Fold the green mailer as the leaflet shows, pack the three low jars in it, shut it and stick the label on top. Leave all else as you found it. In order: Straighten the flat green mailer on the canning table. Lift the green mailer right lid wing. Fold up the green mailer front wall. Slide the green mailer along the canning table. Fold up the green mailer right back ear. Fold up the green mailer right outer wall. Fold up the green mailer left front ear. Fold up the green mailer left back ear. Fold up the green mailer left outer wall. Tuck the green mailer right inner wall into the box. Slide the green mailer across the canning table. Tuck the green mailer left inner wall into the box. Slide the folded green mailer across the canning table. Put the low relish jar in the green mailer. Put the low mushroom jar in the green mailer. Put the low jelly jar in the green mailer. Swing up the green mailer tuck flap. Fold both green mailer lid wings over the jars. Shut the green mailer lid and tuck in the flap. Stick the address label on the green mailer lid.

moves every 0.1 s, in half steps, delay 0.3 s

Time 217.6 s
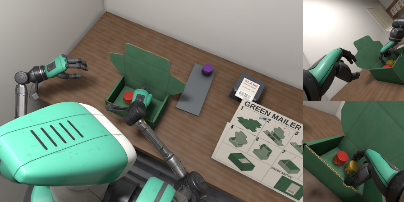C558 R502768414506596527521472594064t515507624i524587625m506587625r490540566l479539559e549760319 L443741429577558527445582482037t515479624i524427625m506428625r490460566l478461560e389774343

R513424490502502501500
R528420475504502500500e523478508
R547420464507504499500e536478494
R564422458509504500500e542480479
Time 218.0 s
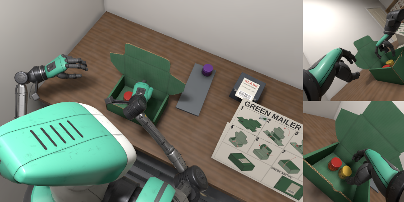C558 R503754413506596528521472594064t515507624i524587625m506587625r490540566l479539559e549756323 L443741429577558527445582482037t515479624i524427625m506428625r490460566l478461560e389774343

R577424460508504501500e545480472
R586428468508506501500
R592434479508506501500
R600448496506506501500
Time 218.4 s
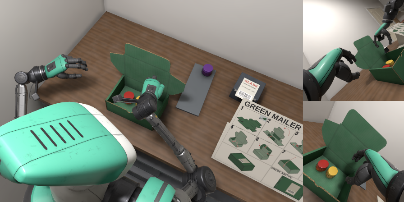C558 R516737405507594533524466591064t515507624i524587625m506587625r490540566l479539559e558752320 L443741429577558527445582482037t515479624i524427625m506428625r490460566l478461560e389774343

R605464514504506502500
R605486533
R603506550501504503500
R592526565501506503500
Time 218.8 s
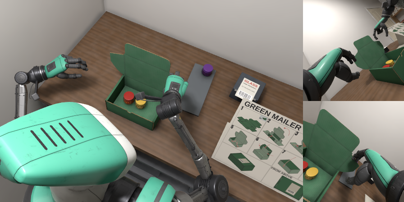C558 R534726403507593537527462589064t515507624i524587625m506587625r490540566l479539559e565749315 L443741429577558527445582482037t515479624i524427625m506428625r490460566l478461560e389774343

R583540574498506504500
R574548581495504502500
R565552586496504500500
R557558589496506500500
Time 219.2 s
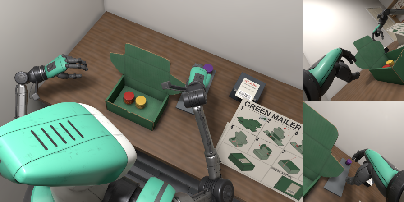C558 R554728415506593537531464588064t515507624i524587625m506587625r490540566l479539559e568746312 L443741429577558527445582482037t515479624i524427625m506428625r490460566l478461560e389774343

R554558591496508500500
R550556594495510498500
R546554595493510495500
R540548588494510493500
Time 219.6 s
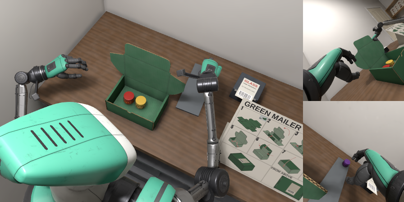C558 R570741435505595531535469588064t515507624i524587625m506587625r490540566l479539559e563743323 L443741429577558527445582482037t515479624i524427625m506428625r490460566l478461560e389774343

R537540580494512493500
R528532565496510494500
R513516534498506495500
hold
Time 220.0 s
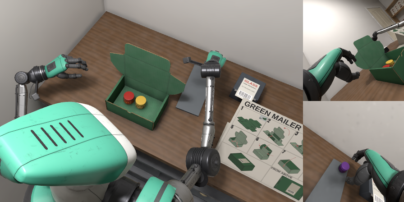C558 R578750452509596526540473587064t515507624i524587625m506587625r490540566l479539559e557736334 L443741429577558527445582482037t515479624i524427625m506428625r490460566l478461560e389774343

hold
hold
R495518507
R490536513
